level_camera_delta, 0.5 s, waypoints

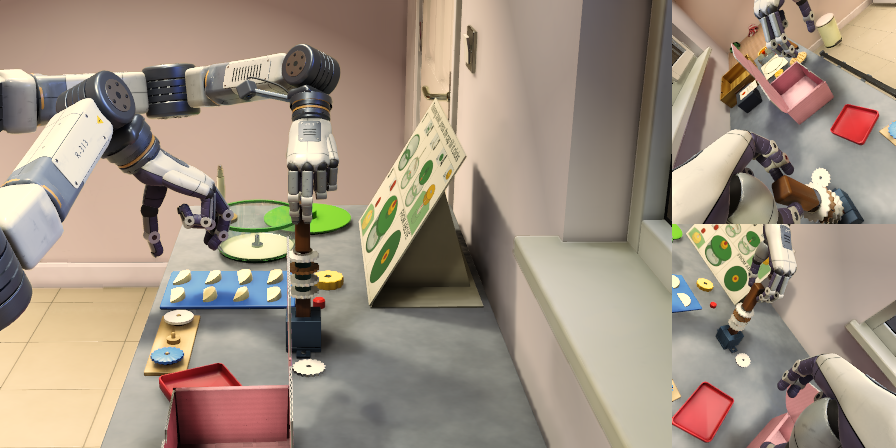R -199 470 1238, 0 100 0, 90 0 44, 58, tips 15 10 124, 24 83 126, 6 83 125, -10 40 66, -21 39 60. L -52 504 1468, 0 100 0, -2 0 100, 31, tips 15 -25 124, 24 -71 126, 6 -71 125, -10 -40 66, -21 -39 59. Base. Camera 736, 0 34 94, 100 0 0

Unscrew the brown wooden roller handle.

R500500500500500500501t500500500i500500500m500500500r500500500l501500500 L500506500500500500491t500497500i500507500m500506500r500500501l500500500 B500500500
